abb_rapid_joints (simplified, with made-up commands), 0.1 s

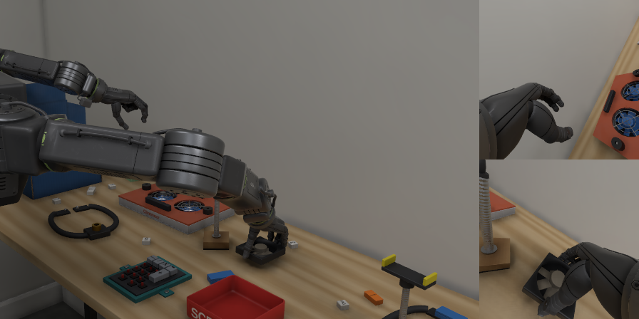R joints 92 57 -121 93 74 -21 44, 576 -257 32, -1 25 -97, 99 17 3, 76, tips 12 -8 103, 18 82 106, 3 80 105, -10 80 102, -23 79 90. L joints 109 72 -111 131 37 -49 62, 521 219 221, 40 0 -91, -87 32 -38, 37, tips 12 -15 104, 20 -64 105, 5 -64 106, -8 -34 56, -18 -33 50. Torso joints 690. Base. Camera -202 -1167 629, 59 75 -31, 79 -61 3
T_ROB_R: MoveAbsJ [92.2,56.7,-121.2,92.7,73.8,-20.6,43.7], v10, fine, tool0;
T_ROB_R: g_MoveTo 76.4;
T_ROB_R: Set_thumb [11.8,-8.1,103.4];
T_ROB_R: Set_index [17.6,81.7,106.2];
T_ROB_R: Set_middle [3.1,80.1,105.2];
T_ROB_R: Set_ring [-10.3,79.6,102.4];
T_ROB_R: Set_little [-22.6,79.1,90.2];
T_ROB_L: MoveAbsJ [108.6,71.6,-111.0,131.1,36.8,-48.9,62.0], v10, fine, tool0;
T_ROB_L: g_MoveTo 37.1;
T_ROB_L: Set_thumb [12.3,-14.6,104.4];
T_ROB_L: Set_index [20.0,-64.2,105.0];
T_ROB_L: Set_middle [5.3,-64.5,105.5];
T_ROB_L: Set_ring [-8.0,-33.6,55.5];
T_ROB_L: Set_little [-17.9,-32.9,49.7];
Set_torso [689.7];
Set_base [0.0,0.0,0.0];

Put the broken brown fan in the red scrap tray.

T_ROB_R: MoveAbsJ [93.3,57.2,-121.1,93.4,74.9,-21.6,42.9], v200, fine, tool0;
T_ROB_R: g_MoveTo 61.4;
T_ROB_R: Set_thumb [9.9,9.4,105.7];
T_ROB_R: Set_index [17.5,77.6,107.0];
T_ROB_R: Set_middle [3.7,72.7,105.1];
T_ROB_R: Set_ring [-9.3,75.5,102.3];
T_ROB_R: Set_little [-22.2,77.0,91.2];
T_ROB_L: MoveAbsJ [109.5,71.5,-110.4,131.1,38.6,-49.5,61.0], v200, fine, tool0;
T_ROB_L: g_MoveTo 37.6;
T_ROB_L: Set_thumb [12.4,-14.8,104.4];
T_ROB_L: Set_index [20.1,-64.2,105.0];
T_ROB_L: Set_middle [5.3,-64.4,105.5];
T_ROB_L: Set_ring [-8.0,-33.6,55.6];
T_ROB_L: Set_little [-17.7,-32.9,49.7];
Set_torso [714.4];
